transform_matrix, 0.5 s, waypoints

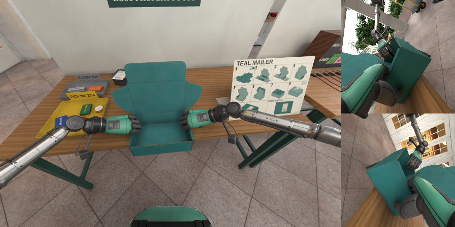R 491 -79 817, 43 29 -86, -25 95 19, 3, tips 16 41 122, 25 58 125, 3 58 124, -13 59 121, -28 61 109. L 461 170 820, 48 -24 -84, 5 97 -25, 5, tips 15 -39 122, 20 -59 124, 4 -59 124, -12 -60 121, -28 -62 109. Base. Head 0 39. Camera 144 0 1280, 68 0 -73, 0 -100 0
right matrix: -0.870 -0.248 0.427 0.491 -0.131 0.949 0.285 -0.079 -0.476 0.192 -0.858 0.817; gripper: 0.003; thumb: 0.016 0.041 0.122; index: 0.025 0.058 0.125; middle: 0.003 0.058 0.124; ring: -0.013 0.059 0.121; little: -0.028 0.061 0.109
left matrix: -0.876 0.050 0.479 0.461 -0.077 0.967 -0.242 0.170 -0.475 -0.249 -0.844 0.820; gripper: 0.005; thumb: 0.015 -0.039 0.122; index: 0.020 -0.059 0.124; middle: 0.004 -0.059 0.124; ring: -0.012 -0.060 0.121; little: -0.028 -0.062 0.109
base: 0.000 0.000 0.000
head: 0.002 0.682

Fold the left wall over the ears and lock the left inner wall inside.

right matrix: -0.875 -0.251 0.415 0.490 -0.134 0.948 0.290 -0.080 -0.466 0.198 -0.862 0.806; gripper: 0.000; thumb: 0.021 0.076 0.101; index: 0.019 0.036 0.115; middle: 0.004 0.047 0.119; ring: -0.012 0.053 0.119; little: -0.027 0.058 0.108
left matrix: -0.876 -0.061 0.479 0.465 -0.084 0.996 -0.026 0.167 -0.475 -0.062 -0.878 0.817; gripper: 0.000; thumb: 0.017 -0.039 0.123; index: 0.021 -0.059 0.124; middle: 0.004 -0.057 0.123; ring: -0.012 -0.057 0.120; little: -0.027 -0.061 0.109
